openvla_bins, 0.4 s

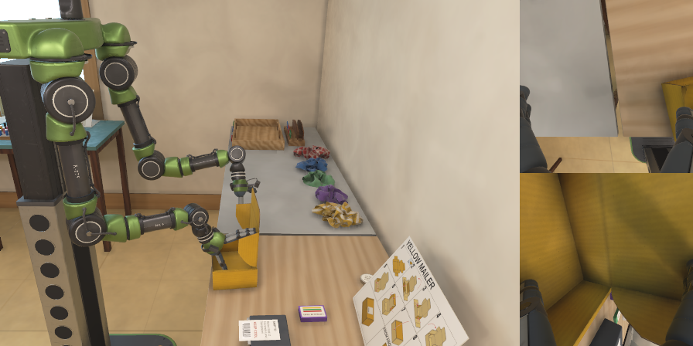R -62 297 1409, 86 42 28, 49 -82 -29, 126, tips 0 -100 130, 12 103 128, -12 104 128. L -49 149 1665, 27 81 52, -20 57 -79, 126, tips 0 100 129, 12 -100 130, -12 -103 128. Base. Camera 1739, 3 -92 -39

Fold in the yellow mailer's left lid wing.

127 128 128 128 128 128 255 128 128 127 128 128 128 128 127 128 101 123 101 130 99 76 255 128 129 127 128 128 128 128 128 128 128 128 128
